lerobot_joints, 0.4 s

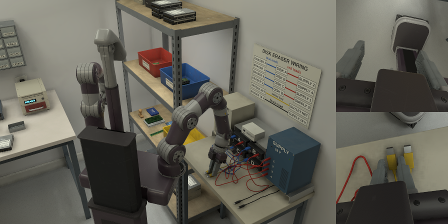R joints 37 29 21 115 -6 35 -166, 249 -350 25, -31 16 -94, 70 71 -11, 22. L joints 15 5 -12 132 0 54 -15, 323 258 241, 0 0 -100, 0 -100 0, 94. Torso joints 652. Base. Camera -995 -553 1138, 81 29 -51, 31 -95 -4
{"right_j1.pos": 37.3, "right_j2.pos": 29.3, "right_j3.pos": 21.4, "right_j4.pos": 114.6, "right_j5.pos": -6.1, "right_j6.pos": 35.2, "right_j7.pos": -166.0, "right_grip.pos": 23, "left_j1.pos": 14.8, "left_j2.pos": 5.5, "left_j3.pos": -12.1, "left_j4.pos": 132.4, "left_j5.pos": 0.0, "left_j6.pos": 54.3, "left_j7.pos": -14.8, "left_grip.pos": 100, "t1.pos": 651.9, "forward.pos": 0.0, "left.pos": 0.0, "turn_left.pos": 0.0}

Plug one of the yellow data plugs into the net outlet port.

{"right_j1.pos": 37.6, "right_j2.pos": 30.1, "right_j3.pos": 22.0, "right_j4.pos": 114.4, "right_j5.pos": -6.2, "right_j6.pos": 33.6, "right_j7.pos": -166.1, "right_grip.pos": 23, "left_j1.pos": 14.8, "left_j2.pos": 5.5, "left_j3.pos": -12.1, "left_j4.pos": 132.4, "left_j5.pos": 0.0, "left_j6.pos": 54.3, "left_j7.pos": -14.8, "left_grip.pos": 100, "t1.pos": 651.9, "forward.pos": 0.1, "left.pos": -0.1, "turn_left.pos": 0.0}
